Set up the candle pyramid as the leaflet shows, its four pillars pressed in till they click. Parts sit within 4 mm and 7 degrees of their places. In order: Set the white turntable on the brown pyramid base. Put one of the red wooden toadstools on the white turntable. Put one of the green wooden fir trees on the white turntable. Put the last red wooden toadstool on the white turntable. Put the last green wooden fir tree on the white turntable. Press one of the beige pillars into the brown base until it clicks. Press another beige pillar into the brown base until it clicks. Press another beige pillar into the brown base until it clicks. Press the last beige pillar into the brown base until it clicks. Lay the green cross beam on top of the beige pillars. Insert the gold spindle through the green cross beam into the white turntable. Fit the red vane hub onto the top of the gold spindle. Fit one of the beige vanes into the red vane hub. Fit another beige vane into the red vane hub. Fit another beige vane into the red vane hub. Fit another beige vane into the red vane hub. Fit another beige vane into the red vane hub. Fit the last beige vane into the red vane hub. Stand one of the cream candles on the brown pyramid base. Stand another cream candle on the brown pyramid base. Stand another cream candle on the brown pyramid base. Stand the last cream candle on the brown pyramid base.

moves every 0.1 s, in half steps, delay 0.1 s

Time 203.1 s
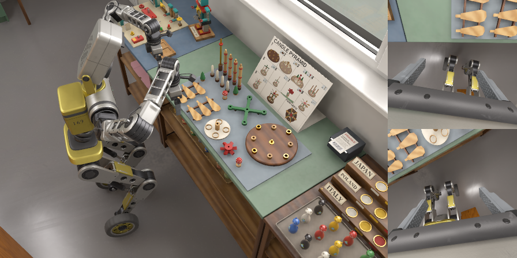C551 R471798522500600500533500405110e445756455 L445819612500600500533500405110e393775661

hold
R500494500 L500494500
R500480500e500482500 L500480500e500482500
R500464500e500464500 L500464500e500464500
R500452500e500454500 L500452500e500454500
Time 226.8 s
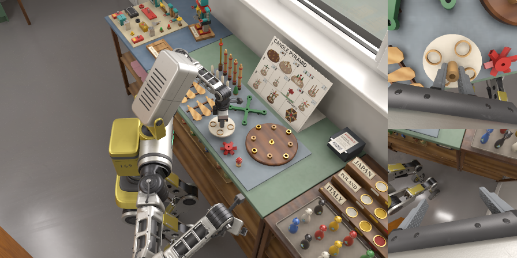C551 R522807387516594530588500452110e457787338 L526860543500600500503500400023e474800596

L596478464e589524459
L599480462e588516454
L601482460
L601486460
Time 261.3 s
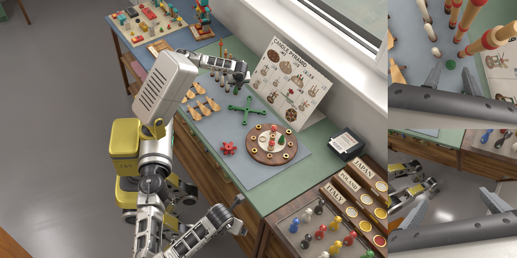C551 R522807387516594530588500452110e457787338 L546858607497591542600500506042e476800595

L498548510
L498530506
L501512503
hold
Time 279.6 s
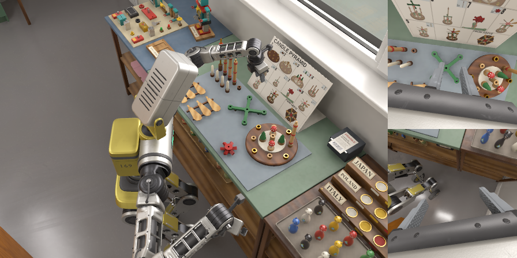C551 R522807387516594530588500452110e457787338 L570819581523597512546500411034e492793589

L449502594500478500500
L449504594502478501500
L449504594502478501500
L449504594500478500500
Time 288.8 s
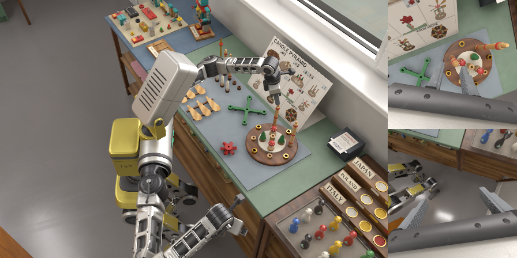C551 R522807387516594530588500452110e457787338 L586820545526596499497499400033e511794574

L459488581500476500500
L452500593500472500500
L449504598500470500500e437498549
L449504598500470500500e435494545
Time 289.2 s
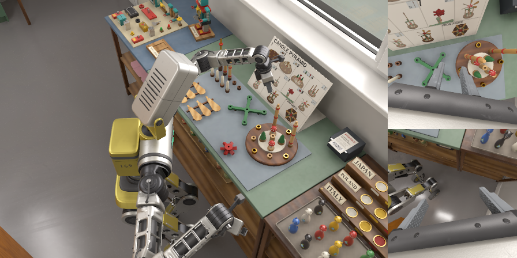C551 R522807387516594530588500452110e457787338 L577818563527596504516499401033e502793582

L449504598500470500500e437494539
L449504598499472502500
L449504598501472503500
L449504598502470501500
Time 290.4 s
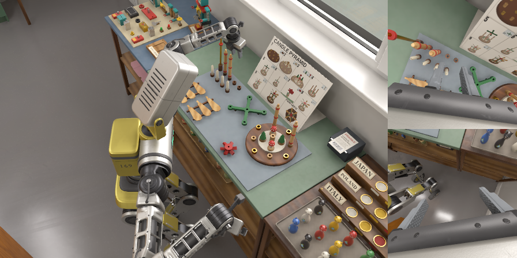C551 R522807387516594530588500452110e457787338 L545821626518597519573500432033e469790597

L468520556502482501500
L482520534502488501500
L493518517
L498514506
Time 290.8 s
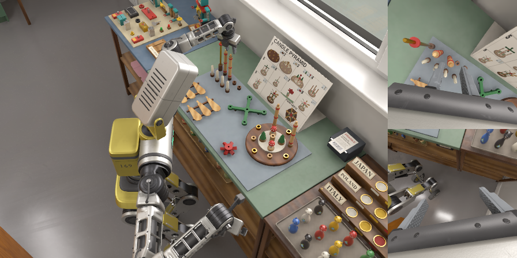C551 R522807387516594530588500452110e457787338 L539824637516597521580500440033e467789598

L499506502
hold
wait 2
L501508498500500500496
L502518497
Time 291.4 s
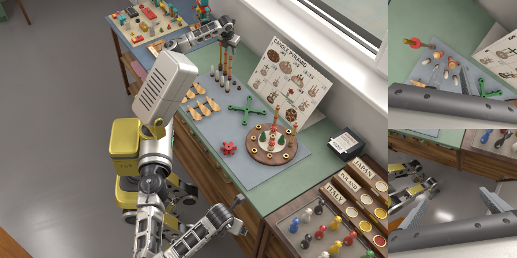C551 R522807387516594530588500452110e457787338 L539826637515597521580500440033e466789598

L502528497
L501530498
L498522499
L500514500
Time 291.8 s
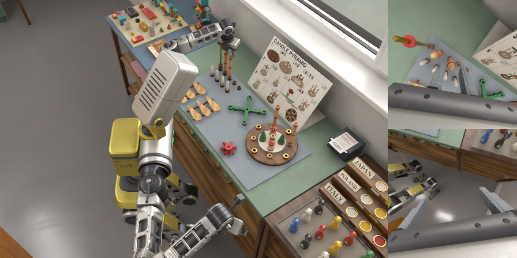C551 R522807387516594530588500452110e457787338 L539831637515597521580500441029e465790598

L500506500
hold
hold
L500500500500500500470
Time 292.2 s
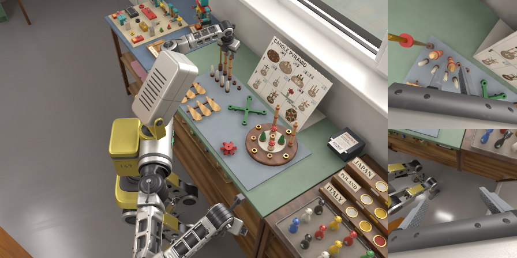C551 R522807387516594530588500452110e457787338 L539832637515597521580500440029e465790598

hold
hold
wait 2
L500494500
L500488500
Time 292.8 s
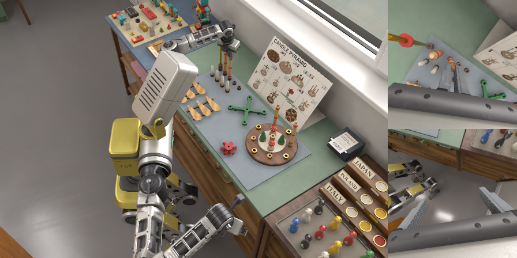C551 R522807387516594530588500452110e457787338 L539832637515597521580500441008e465790598

L500476500
L499468497
L503464485500502500500
L506466470500506500500
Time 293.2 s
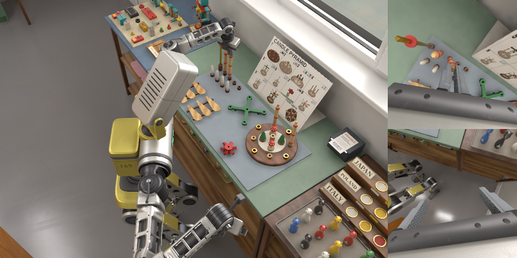C551 R522807387516594530588500452110e457787338 L539828637516597521580500441008e465790598

L512472448500510500500
L516480428500514500500
L519488409500518500500
L519494399500520500500
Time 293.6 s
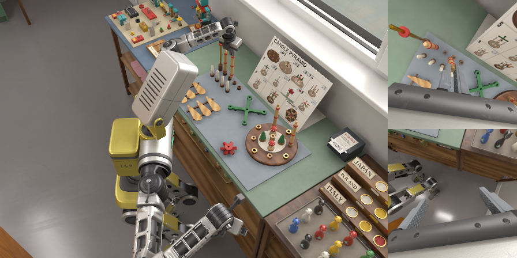C551 R522807387516594530588500452110e457787338 L542822626517596520576500435008e465789598

L521496393499520502500
L522496394497520501500
L524496392498520499500e524502497
L522494391500522500500e529502496
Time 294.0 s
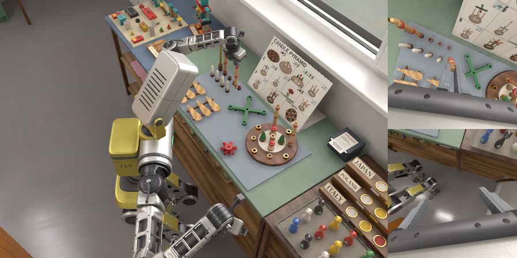C551 R522807387516594530588500452110e457787338 L546821604519597517566500425009e466790598

L521494393500522500500e541504494
L522496394499520502500e545506492
L523494394499520502500e554508486
L521494393500520500500
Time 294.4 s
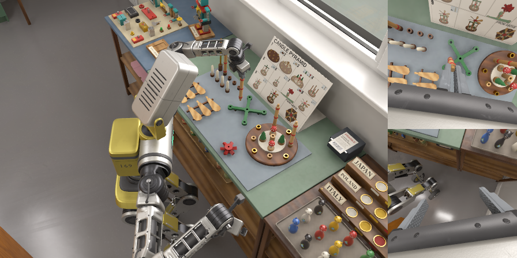C551 R522807387516594530588500452110e457787338 L550820581522597514553500415009e474790596

L521496393498520499500
L521496393498522499500
L521494393500522500500
L524494392500520500500
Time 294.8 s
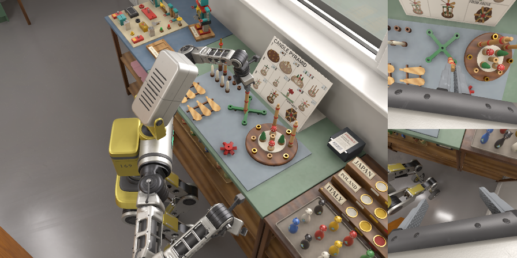C551 R522807387516594530588500452110e457787338 L555818558524596510540500408009e487792592

L524494392500520500500e566486461
L521496393500520500500e565478455
L521494393498520499500e561472455
L521496393497520501500e559476443
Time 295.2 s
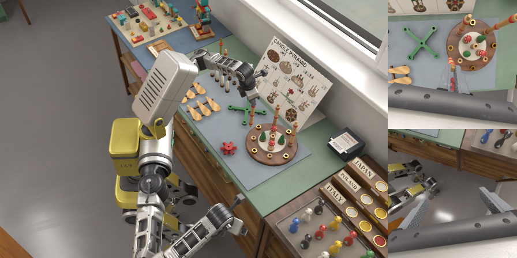C551 R522807387516594530588500452110e457787338 L559817534525596507525501403009e503791582

L521494396500522500500
L523496397500522500500e557482432
L534494409500520500500e547472435
Re500498500 L544494426498520499500
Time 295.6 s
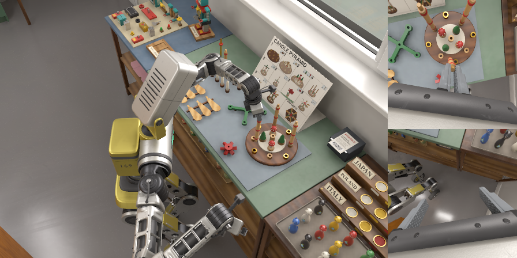C551 R522807387516594530588500452110e457787338 L564816512526597503510501400009e515786569

L553502449498518499500
L555514470498514499500
L545522488500510500500
L531522497500506500500
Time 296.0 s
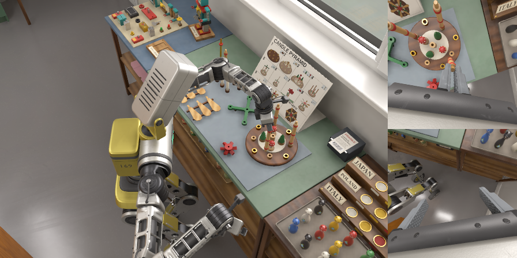C551 R522807387516594530588500452110e457787338 L575818499526597499496500400009e523784557

L514520500
L504516501
L500508500
hold
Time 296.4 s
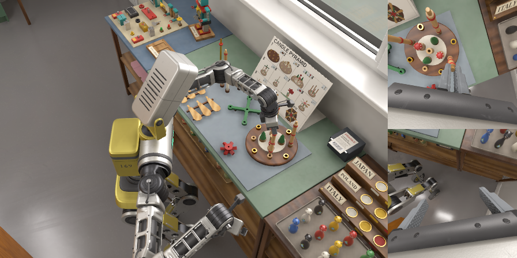C551 R522807387516594530588500452110e457787338 L578821499526597499494500400009e523786556

hold
L500502500
L500506500
L500510500
L500512500
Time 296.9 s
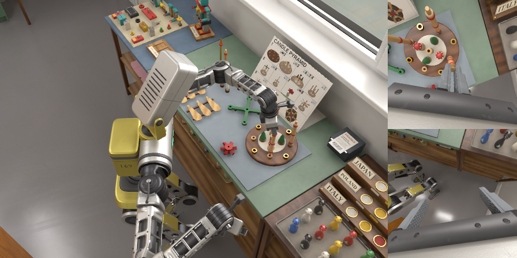C551 R522807387516594530588500452110e457787338 L578822499526597499495500400009e523786557

L500512500
L500512500
L500512500
L500512500
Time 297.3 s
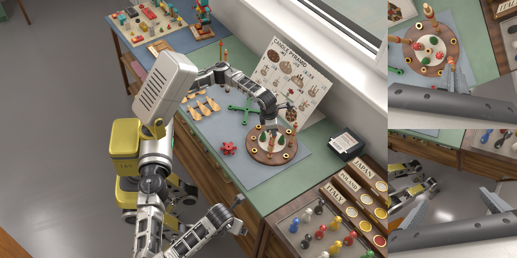C551 R522807387516594530588500452110e457787338 L578825499526597499495500400009e523787557

L500512500
L500510500
hold
hold
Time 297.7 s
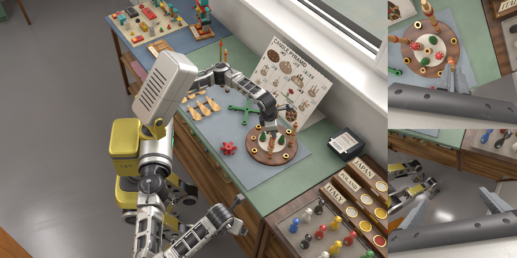C551 R522807387516594530588500452110e457787338 L578827499526597499495500400009e523789557

L500510500
L500518500
L500526500
L499532502
L499534502
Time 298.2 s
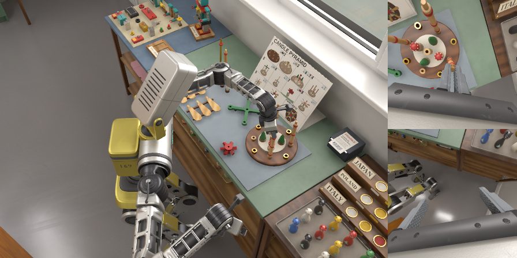C551 R522807387517594530588500452110e457787338 L578827499527596498495500400009e523789557

L499528502
L500516500
L500504500
L500500500
